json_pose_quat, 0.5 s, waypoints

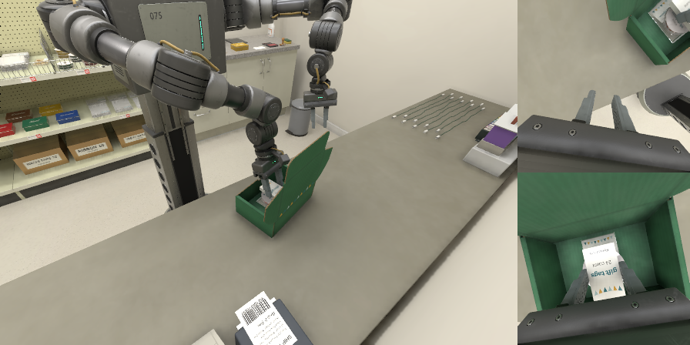R 543 42 71, 34 3 -94, 10 -100 0, 54. L 503 311 199, 22 2 -98, -75 -64 -18, 31. Camera 883 -397 630, -52 54 -66, 69 72 4
{"right": {"position": [0.543, 0.042, 0.071], "rotation": [0.006, -0.984, -0.048, -0.172], "gripper": 0.054}, "left": {"position": [0.503, 0.311, 0.199], "rotation": [0.056, -0.900, 0.421, -0.097], "gripper": 0.031}}

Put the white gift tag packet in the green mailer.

{"right": {"position": [0.544, 0.042, 0.054], "rotation": [0.006, -0.984, -0.049, -0.173], "gripper": 0.069}}
